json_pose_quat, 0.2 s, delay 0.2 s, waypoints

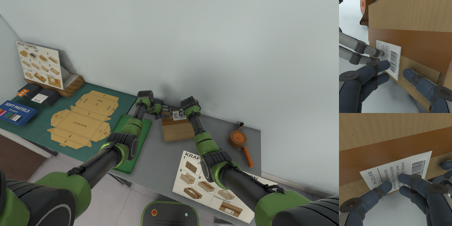R 705 -59 126, 36 36 -86, -20 93 31, 10, tips 0 -14 145, 12 13 147, -12 13 147. L 687 40 137, 15 -77 -61, -12 60 -79, 20, tips 0 21 145, 12 -17 147, -12 -17 147. Base. Camera 105 5 949, 59 3 -81, 6 -100 0
{"right": {"position": [0.705, -0.059, 0.126], "rotation": [0.197, -0.066, 0.963, 0.173], "gripper": 0.010, "thumb": [0.000, -0.014, 0.145], "index": [0.012, 0.013, 0.147], "middle": [-0.012, 0.013, 0.147]}, "left": {"position": [0.687, 0.040, 0.137], "rotation": [0.042, -0.087, 0.894, -0.437], "gripper": 0.020, "thumb": [0.000, 0.021, 0.145], "index": [0.012, -0.017, 0.147], "middle": [-0.012, -0.017, 0.147]}, "base": [0.000, 0.000, 0.000]}

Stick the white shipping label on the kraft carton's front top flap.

{"right": {"position": [0.704, -0.059, 0.119], "rotation": [0.196, -0.066, 0.963, 0.170], "gripper": 0.021, "thumb": [0.000, -0.025, 0.149]}, "left": {"position": [0.689, 0.039, 0.136], "gripper": 0.018, "thumb": [0.000, 0.018, 0.146], "middle": [-0.012, -0.017, 0.146]}, "base": [0.000, -0.001, 0.000]}
